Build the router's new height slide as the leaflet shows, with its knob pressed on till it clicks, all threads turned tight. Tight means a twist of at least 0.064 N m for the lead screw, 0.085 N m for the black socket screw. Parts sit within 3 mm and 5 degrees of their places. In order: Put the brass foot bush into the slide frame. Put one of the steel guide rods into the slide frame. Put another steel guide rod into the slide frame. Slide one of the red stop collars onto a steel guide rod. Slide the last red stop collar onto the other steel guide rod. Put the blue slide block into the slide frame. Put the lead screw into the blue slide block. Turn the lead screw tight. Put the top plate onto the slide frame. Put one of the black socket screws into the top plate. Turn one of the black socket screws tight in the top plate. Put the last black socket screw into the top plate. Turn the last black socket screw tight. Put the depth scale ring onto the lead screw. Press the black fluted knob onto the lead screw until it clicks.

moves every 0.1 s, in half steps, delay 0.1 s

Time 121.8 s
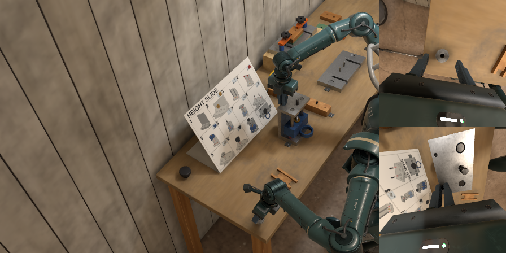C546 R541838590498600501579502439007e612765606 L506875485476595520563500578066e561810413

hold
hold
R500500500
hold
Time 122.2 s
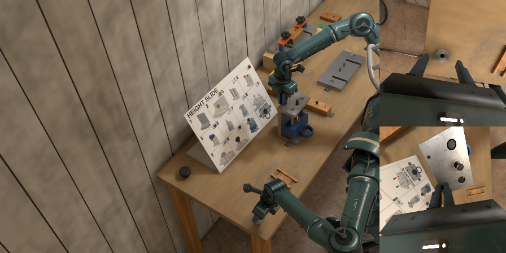C546 R541838590499600501565502424007e612764605 L506875485476595520563500578066e561810413

hold
hold
R499504502501454498510
R497506501501408498500
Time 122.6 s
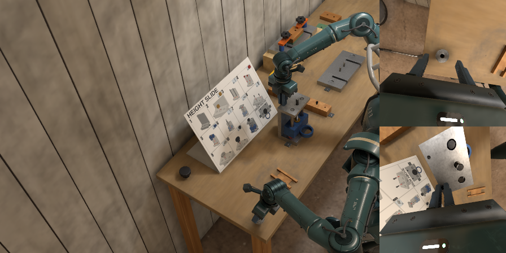C546 R541838590499600501567502426009e612764605 L506875485476595520563500578066e561810413

R497506501501388498500
R500500500500388500500
R501500498501386498500
R500500500501386498500
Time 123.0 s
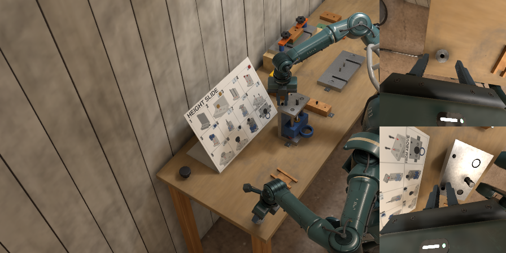C546 R541839591499600501600502496017e612769610 L506875485476595520563500578066e561810413

R498500499501386498500
R500500500501386498500
R500502500501388498500e498516512
R501502498501388498500
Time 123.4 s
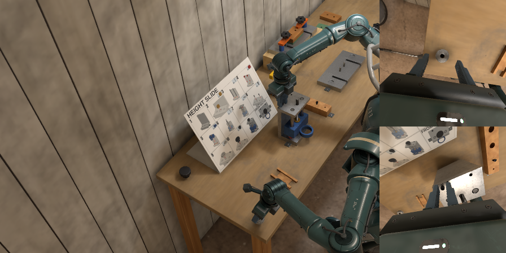C546 R541839591499600502572500570017e611774614 L506875485476595520563500578066e562810413

R501500498501386498500
R500500500501386498500 L500500500
R500500500499386497500
R500500500499386497500
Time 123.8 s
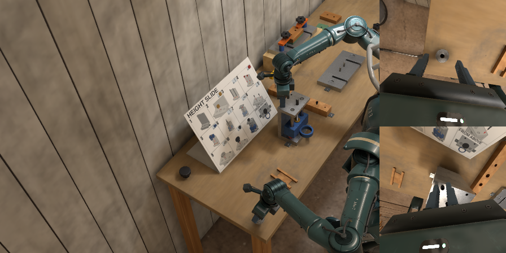C546 R541839591499600502498498600017e611778617 L506875485476595520563500578066e561810413

R498500499501386498500
R498500499501386498500e500514506
R500500500501388498500
R500500500501388498500
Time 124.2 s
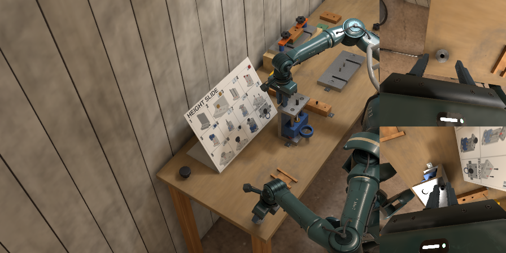C546 R541839591499600502426498567017e610782619 L506875485476595520563500578066e561810413

R500502500501386498500
R500500500501386498500
R500500500501386498500
R500500500501386498500e501510504
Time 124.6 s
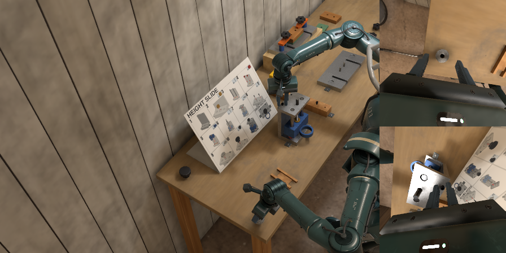C546 R541839591499600502400499502017e610786620 L506875485476595520563500578066e562810413

R501502498501386498500
R501500498501386498500
R500500500501386498500
R500500500501386498500
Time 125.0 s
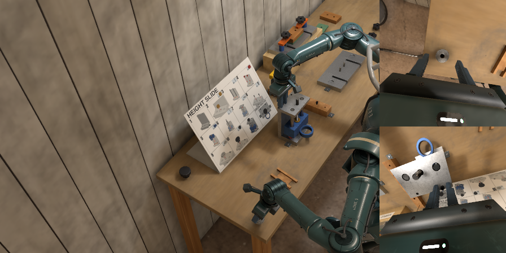C546 R541839591498600502437500422017e609788621 L506875485476595520563500578066e562810413

R500502500501386498500
R500500500501402498483
R500500500501478498500e499496497
R500500500500562500500
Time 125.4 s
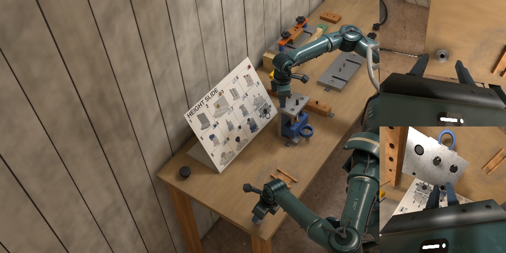C546 R541839591499600501504501400017e609791622 L506874485476595520563500578066e562810413

R500500500499606502500
R500500500499614502500
R500500500499616502500
R500500500499616502500
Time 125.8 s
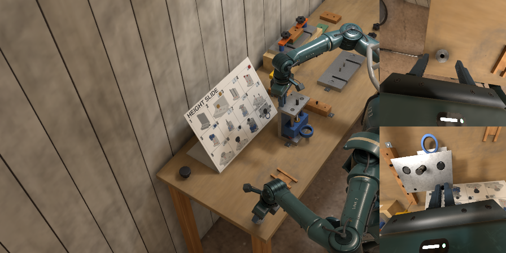C546 R541839591499600501436500423008e609789621 L506875485476595520563500578066e561810413

R498500499499618502500e504484495
R498500499499618502500
R498500499499616502500
R498500499499616504500
